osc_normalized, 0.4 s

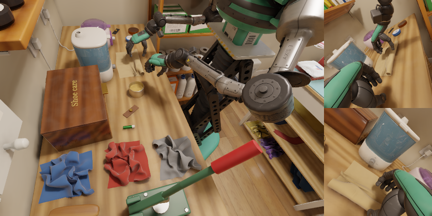R 395 -228 67, 10 0 -100, 99 6 10, 58, tips 15 10 124, 21 83 125, 4 83 125, -13 84 122, -28 86 109. L 329 -24 102, 14 -19 -97, -56 79 -24, 24, tips 15 -27 125, 21 -67 126, 4 -67 125, -13 -67 122, -27 -69 109. Base. Camera 492 596 614, -21 -59 -78, -97 22 10

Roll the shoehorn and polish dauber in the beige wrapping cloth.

[-0.006, 0.001, -0.103, 0.005, 0.012, -0.003, 0.00, 0.006, 0.065, 0.000, 0.000, -0.032, 0.000, 0.000, -0.019, 0.000, 0.000, -0.020, 0.000, -0.001, -0.019, 0.000, 0.000, 0.000, 0.000, 0.000, 0.000, 0.000, 0.50, 0.000, 0.000, 0.000, 0.000, 0.000, 0.000, 0.000, 0.000, 0.000, 0.000, 0.000, 0.000, 0.000, 0.000, 0.000, 0.000, 0.000, 0.000]
